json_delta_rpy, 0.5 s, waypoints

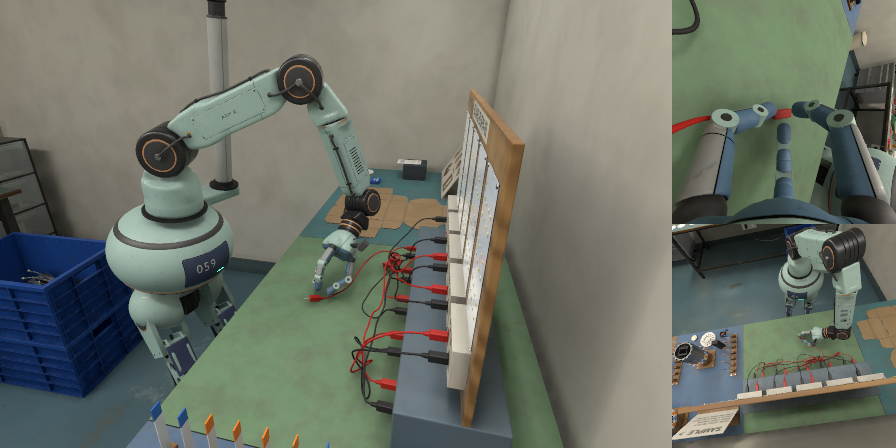R 378 92 39, 2 -78 -63, -86 -34 39, 22, tips 0 -19 146, 16 9 146, -17 10 146. Base. Camera 860 -543 556, -52 75 -40, 82 57 -1

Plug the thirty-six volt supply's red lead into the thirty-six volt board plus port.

{"arm": {"position": {"x": 3.2, "y": -0.3, "z": 2.3}, "rotation": {"roll": 2.2, "pitch": 0.1, "yaw": -19.6}, "grip": 0.16, "thumb": {"thumb_x": 0.0, "thumb_y": -1.0, "thumb_z": 0.1}, "index": {"index_x": 0.0, "index_y": -0.5, "index_z": 0.1}, "middle": {"middle_x": 0.1, "middle_y": 0.1, "middle_z": 0.0}}, "base": {"forward": -0.6, "left": 0.2, "turn_left": 0.0}}
